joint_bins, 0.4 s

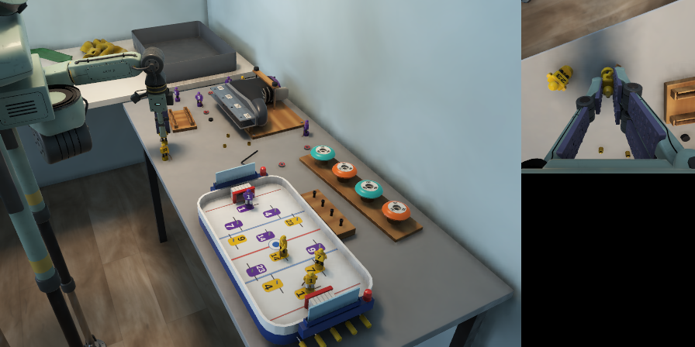R joints -103 89 83 122 -92 -96 0, 528 278 832, 0 1 -100, 32 95 1, 12. Torso joints 621. Base. Camera 251 -1057 1608, 35 73 -59, 90 -43 0

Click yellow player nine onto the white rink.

139 156 106 144 89 129 91 0 128 128 128 128
